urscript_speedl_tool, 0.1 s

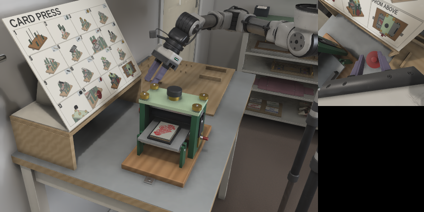R -12 422 948, -52 81 -27, -46 0 89, 38. Base. Camera 550, 2 48 88, 100 -4 0

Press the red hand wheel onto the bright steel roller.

speedl(in_tool([-0.078, 0.005, 0.110, 0.00, 0.00, 0.00]), a=5)
rq_move(166)
set_base([0.000, 0.000, 0.00])
